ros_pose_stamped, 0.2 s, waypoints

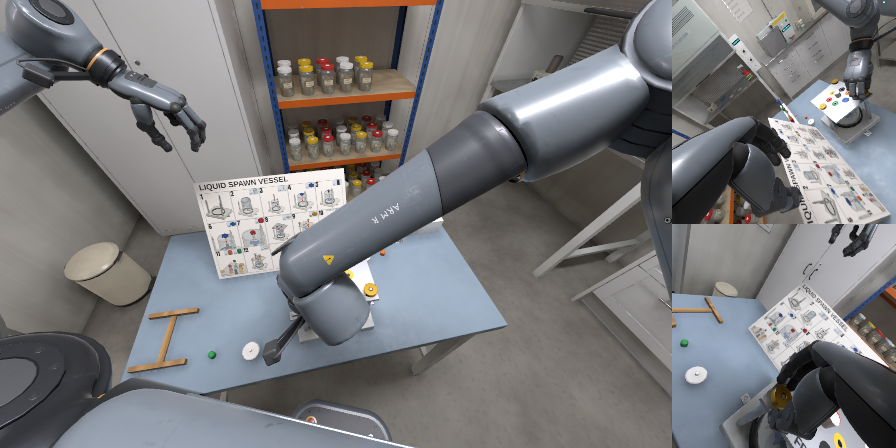R 316 128 198, 4 3 -100, 73 69 4, 34, tips 16 21 123, 26 72 124, 6 73 125, -13 40 66. L 522 421 412, 0 0 -100, -34 94 0, 40, tips 16 -18 123, 26 -75 125, 6 -75 125, -13 -40 67. Base. Head 10 48. Camera 127 14 671, 66 12 -74, 18 -98 0
right_pose: {position: {x: 0.3161, y: 0.1279, z: 0.1983}, orientation: {x: 0.395, y: 0.918, z: 0.019, w: 0.011}}
right_gripper: {position: 0.0341}
right_thumb: {thumb_x: 0.0163, thumb_y: 0.0215, thumb_z: 0.1232}
right_index: {index_x: 0.0258, index_y: 0.0717, index_z: 0.1243}
right_middle: {middle_x: 0.0056, middle_y: 0.0726, middle_z: 0.1250}
right_ring: {ring_x: -0.0131, ring_y: 0.0405, ring_z: 0.0663}
left_pose: {position: {x: 0.5223, y: 0.4211, z: 0.4117}, orientation: {x: 0.173, y: -0.985, z: 0.002, w: 0.000}}
left_gripper: {position: 0.0399}
left_thumb: {thumb_x: 0.0165, thumb_y: -0.0184, thumb_z: 0.1234}
left_index: {index_x: 0.0261, index_y: -0.0747, index_z: 0.1247}
left_middle: {middle_x: 0.0056, middle_y: -0.0748, middle_z: 0.1249}
left_ring: {ring_x: -0.0131, ring_y: -0.0404, ring_z: 0.0665}
base: {forward: 0.0000, left: 0.0000, turn_left: 0.000}
head: {pan: 0.179, tilt: 0.839}

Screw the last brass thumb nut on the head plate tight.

right_pose: {position: {x: 0.3165, y: 0.1264, z: 0.1991}, orientation: {x: 0.255, y: 0.967, z: 0.024, w: 0.005}}
right_gripper: {position: 0.0343}
right_thumb: {thumb_x: 0.0163, thumb_y: 0.0216, thumb_z: 0.1232}
right_index: {index_x: 0.0263, index_y: 0.0725, index_z: 0.1243}
right_ring: {ring_x: -0.0133, ring_y: 0.0399, ring_z: 0.0659}
left_pose: {position: {x: 0.5227, y: 0.4208, z: 0.4117}, orientation: {x: 0.173, y: -0.985, z: 0.001, w: 0.001}}
left_gripper: {position: 0.0403}
left_thumb: {thumb_x: 0.0166, thumb_y: -0.0176, thumb_z: 0.1232}
left_index: {index_x: 0.0259, index_y: -0.0749, index_z: 0.1247}
left_ring: {ring_x: -0.0133, ring_y: -0.0404, ring_z: 0.0666}
